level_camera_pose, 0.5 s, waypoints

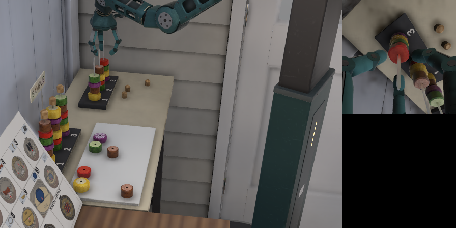R -209 755 1825, 0 100 1, 32 1 -95, 43, tips 0 -30 153, 27 15 153, -25 15 153. Base. Camera 894, 3 48 87, 100 -6 0
R448689706500600501532501405043t500500500i500500500m500500500 B500500500

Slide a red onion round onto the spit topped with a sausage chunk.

R449664691500600500529500404059t500492500i506504500m493504500
